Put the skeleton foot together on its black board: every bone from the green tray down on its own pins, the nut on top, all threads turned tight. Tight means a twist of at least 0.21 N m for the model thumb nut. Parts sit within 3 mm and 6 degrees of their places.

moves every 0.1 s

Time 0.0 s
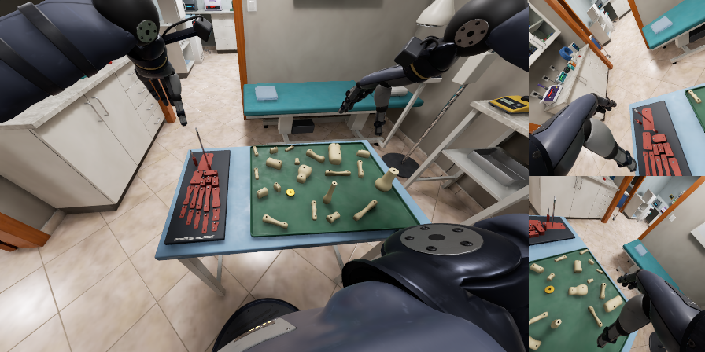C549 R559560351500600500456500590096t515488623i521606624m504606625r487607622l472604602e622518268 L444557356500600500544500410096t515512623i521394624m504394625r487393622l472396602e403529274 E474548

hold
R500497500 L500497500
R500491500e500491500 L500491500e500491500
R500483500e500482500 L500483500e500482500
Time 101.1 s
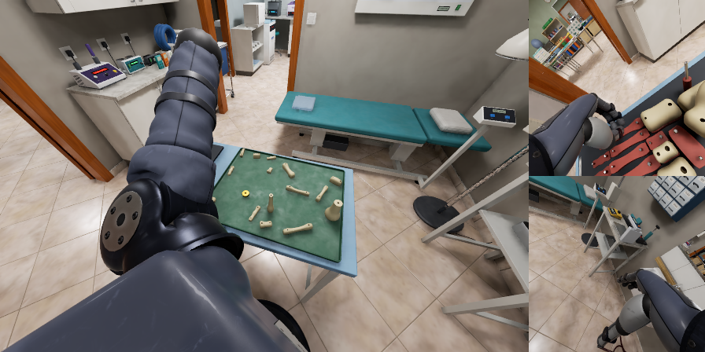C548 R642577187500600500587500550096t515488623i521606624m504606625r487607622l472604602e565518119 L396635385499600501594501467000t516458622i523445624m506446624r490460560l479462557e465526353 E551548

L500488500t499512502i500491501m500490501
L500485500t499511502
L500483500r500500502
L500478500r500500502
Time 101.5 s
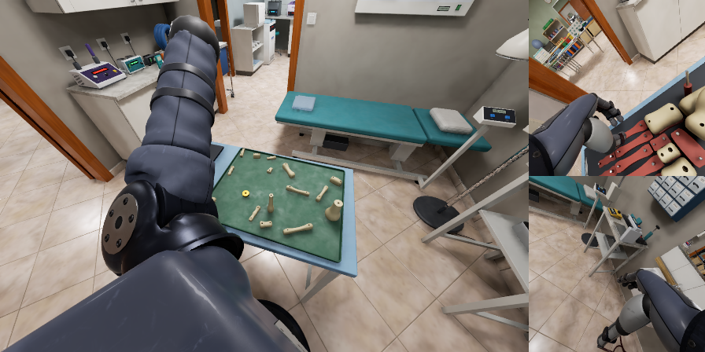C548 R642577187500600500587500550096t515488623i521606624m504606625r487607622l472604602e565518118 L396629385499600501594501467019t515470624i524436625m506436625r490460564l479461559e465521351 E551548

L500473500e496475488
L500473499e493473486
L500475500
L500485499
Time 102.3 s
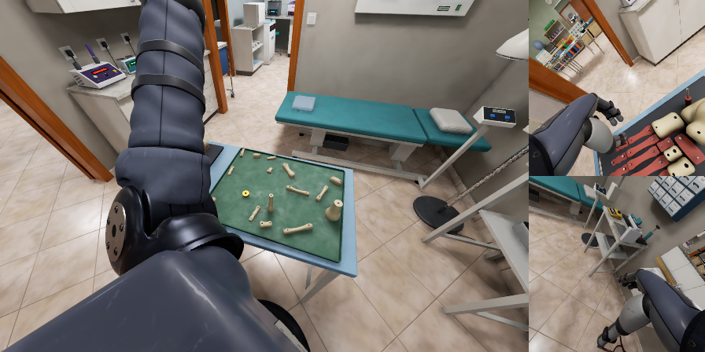C548 R642577187500600500587500550096t515488623i521606624m504606625r487607622l472604602e565518118 L396617385499600501594501467020t515470624i524436625m506436625r490460566l479461559e462509345 E551548

hold
hold
L500499499
L500499498499501500500
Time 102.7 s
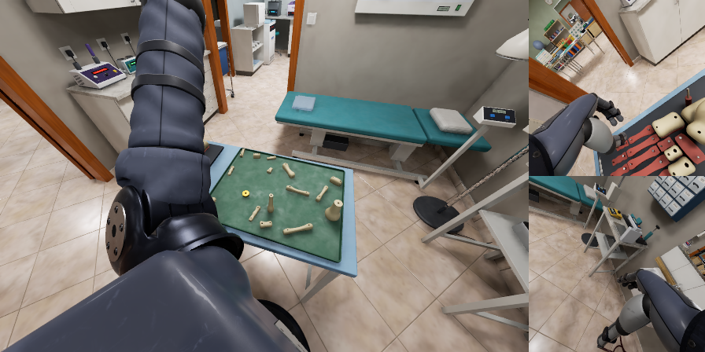C548 R642578187500600500587500550096t515488623i521606624m504606625r487607622l472604602e565518118 L396617384499600501594501467020t515470624i524436625m506436625r490460566l479461559e462509345 E551548

L501498498497502500500
L501497496496503499500
L501496495496504499500
L501496493495505499500
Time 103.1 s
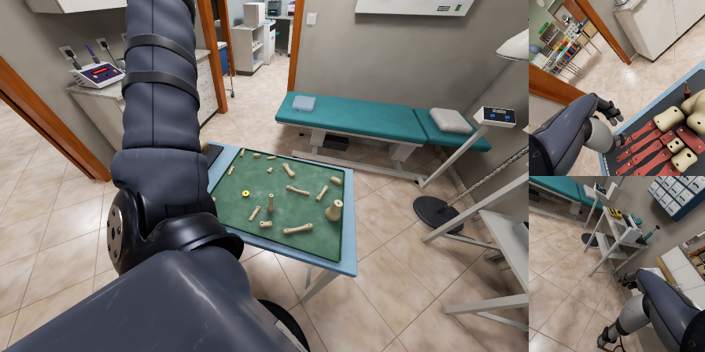C548 R642578187500600500587500550096t515488623i521606624m504606625r487607622l472604602e565518118 L397616382500600495592498462020t515470624i524436625m506436625r490460566l479461559e460506343 E551548

L501495492494506498500
L501495491493507498500e485488489
L502495489492508498500e485489488
L503495487492510497500e482488486
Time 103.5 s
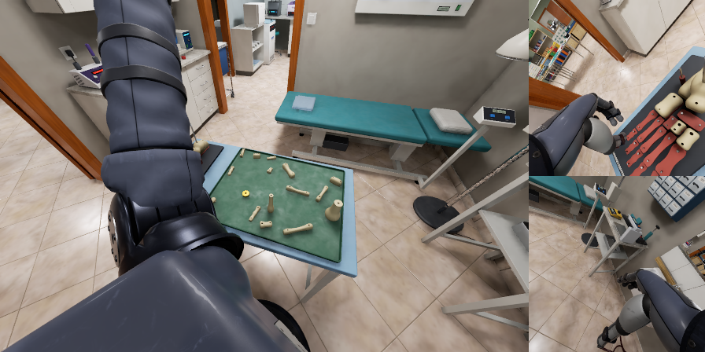C548 R642578187500600500587500550096t515488623i521606624m504606625r487607622l472604602e565518118 L398613378502599484587490453020t515470624i524436625m506436625r490460566l479461559e453501338 E551548

L503495486491511496500e478488483
L503496485490512496500e476489482
L503497483490513495500e474490480
L504497481489514494500e472491479
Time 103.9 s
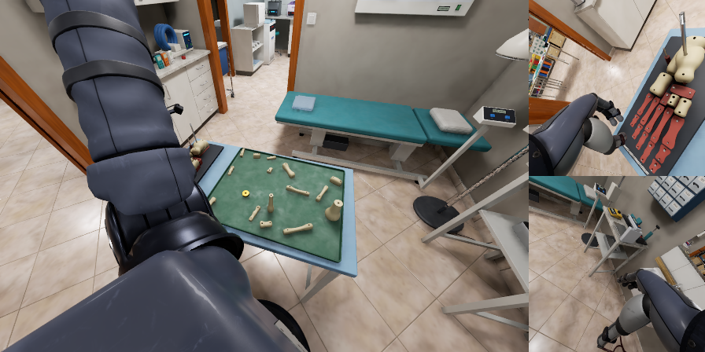C548 R642577187500600500587500550096t515488623i521606624m504606625r487607622l472604602e565518118 L399611370505595470576477439020t515470624i524436625m506436625r490460566l479461559e444496330 E551548

L505498480489516493500e470493477
L507500480489518492500
L508501479490519492500
L508501478490520491500
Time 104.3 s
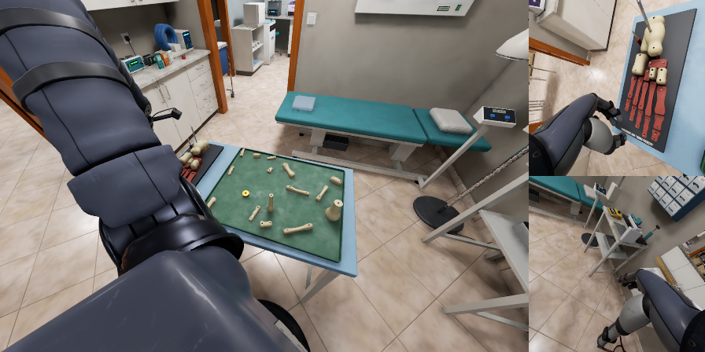C548 R642577187500600500587500550096t515488623i521606624m504606625r487607622l472604602e565518118 L403611361505589454554459427020t515470624i524436625m506436625r490460566l479461559e431494320 E551548

L509502478490522490500
L510504478491524489500
L511505478492525488500
L513506479493526488500
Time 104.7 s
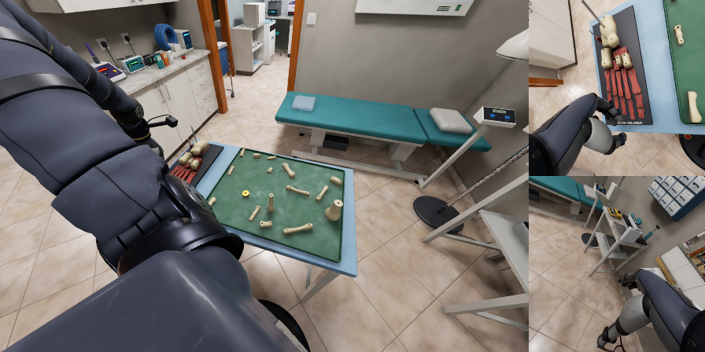C548 R642577187500600500587500550096t515488623i521606624m504606625r487607622l472604602e565518118 L407612351500581442518443420020t515470624i524436625m506436625r490460566l479461559e416498309 E551548

L514506481494527487500
L515507482496528486500e468523476
L516507483497529486500e468527476
L517508485499530486500e471529478
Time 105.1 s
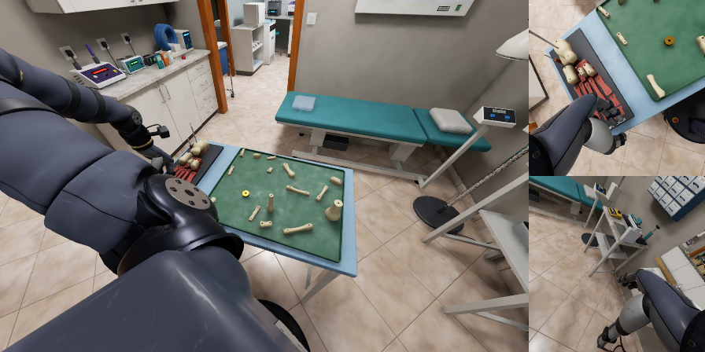C548 R642577187500600500587500550096t515488623i521606624m504606625r487607622l472604602e565518119 L413615343491579440472440425020t515470624i524436625m506436625r490460566l479461559e403507298 E551548

L518508487500530486500e475531481
L518508489502530486500e478532483
L519507491503530486500e480533485
L519507492504529486500e482534487
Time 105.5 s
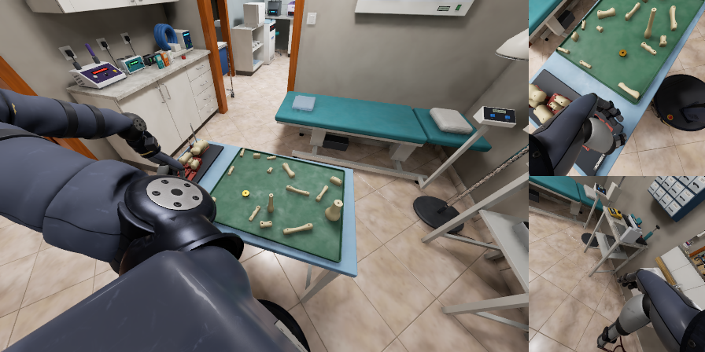C548 R642577187500600500587500550096t515488623i521606624m504606625r487607622l472604602e565518118 L420618339483583448435450442020t515470624i524436625m506436625r490460566l479461559e393521291 E551548

L519507494505529486500e485534490
L519506496506528487500e487535491
L520505497507527487500e490533493
L520504498508525488500e492532493
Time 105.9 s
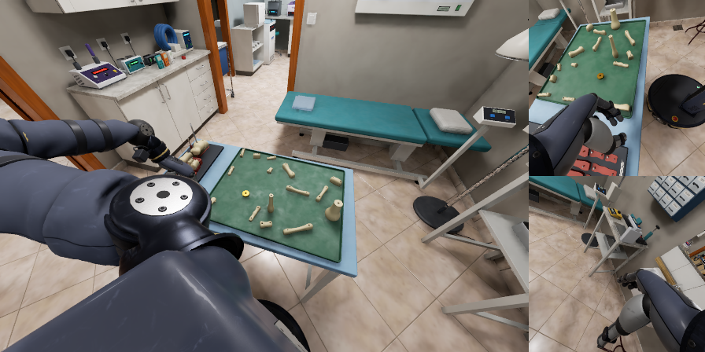C548 R642577187500600500587500550096t515488623i521606624m504606625r487607622l472604602e565518118 L429622338482592466407473476020t515470624i524436625m506436625r490460566l479461559e387535287 E551548

L519503499508524489500e494532496
L518503500508522489500e496530498
L517503501508521490500e497526499
L516502502508519491500e498526499
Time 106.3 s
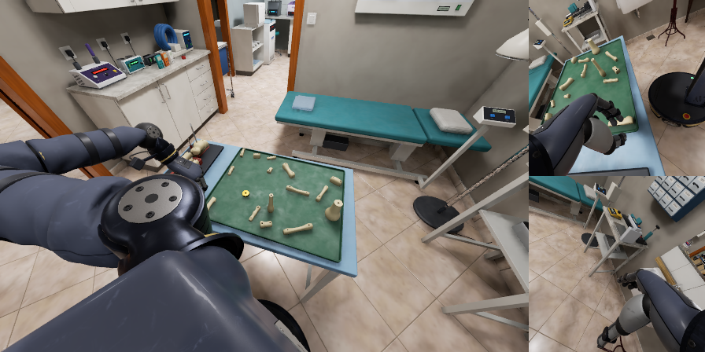C548 R642577187500600500587500550096t515488623i521606624m504606625r487607622l472604602e565518118 L437623339488598483401488506020t515470624i524436625m506436625r490460566l479461559e385548286 E551548

L515500502508517491500e499522501
L513500501507515492500e501521501
L511500501506513494500e501517502
L510500502505511495500e501516502
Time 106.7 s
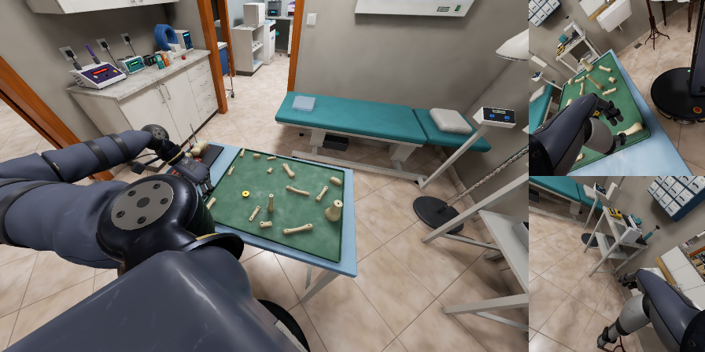C548 R642578187500600500587500550096t515488623i521606624m504606625r487607622l472604602e565518119 L443624340495600494403497524020t515470624i524436625m506436625r490460566l479461559e385557286 E551548

L508500502504509496500e501513502
L506499502504507497500e501507502
L504500500502504498500e500504500
L502500500501502498500e500504499
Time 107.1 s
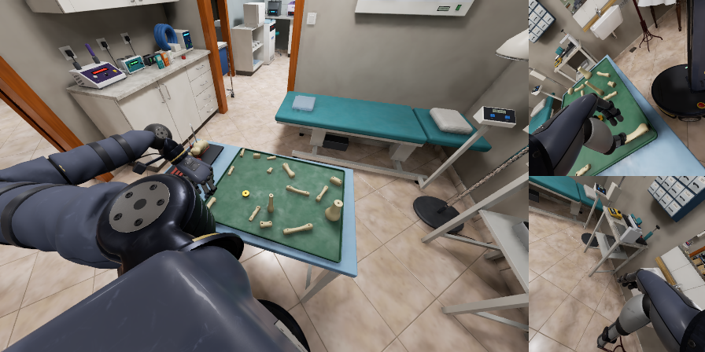C548 R642577187500600500587500550096t515488623i521606624m504606625r487607622l472604602e565518118 L446623340500600500406500535020t515470624i524436625m506436625r490460566l479461559e386561286 E551548

hold
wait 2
Li500499500
Lt500506502i500492502m500505496
Lt500520503i498477503m499517482
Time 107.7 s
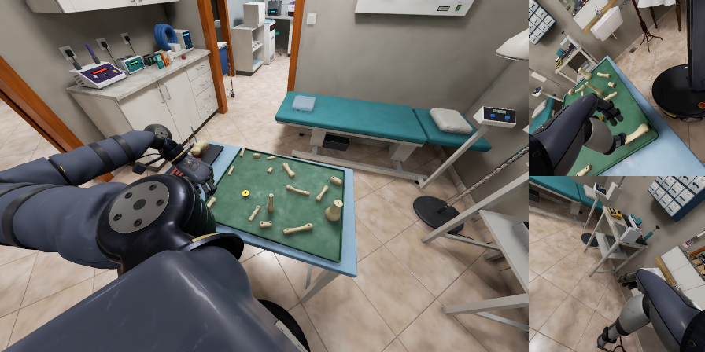C548 R642577187500600500587500550096t515488623i521606624m504606625r487607622l472604602e565518118 L446623341500600500406500535021t515472625i524434626m506437624r490460566l479461559e386561286 E551548

Lt500531501i496469501m500519466
Lt501533497i493469496m501514457
Lt500524496i494480495m501503471
Lt500513497i495490497m500500485
